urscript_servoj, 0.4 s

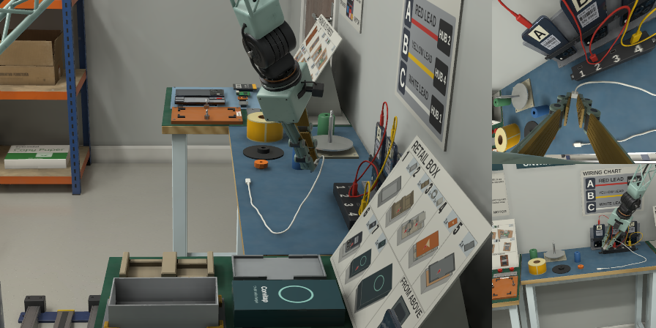R joints -40 48 104 102 2 -32, 732 611 94, 33 34 -88, -41 -79 -46, 16. Torso joints 156. Camera 446 -1164 738, 7 93 -35, 100 -7 2
servoj([-0.7014, 0.8341, 1.8229, 1.7836, 0.0428, -0.5547])
rq_move(233)
set_torso([0.156])

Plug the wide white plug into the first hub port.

servoj([-0.7461, 0.8519, 1.7688, 1.8621, -0.1690, -0.8579])
rq_move(255)
